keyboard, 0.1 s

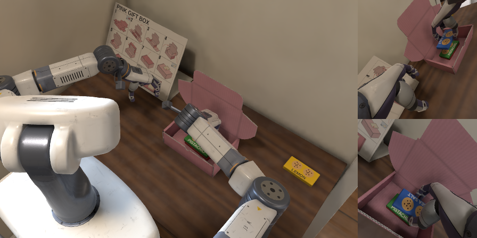R 72 1000 719, 0 100 -1, 59 1 81, 52, tips 16 12 124, 24 79 126, 6 79 125, -10 43 56, -22 42 50. L -136 952 851, 0 100 0, -94 0 -33, 74, tips 15 -2 125, 24 -91 125, 7 -91 126, -10 -40 66, -21 -39 60. Base. Camera 1866, -1 79 61, 100 1 0

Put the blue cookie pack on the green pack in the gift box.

R> f12 x15
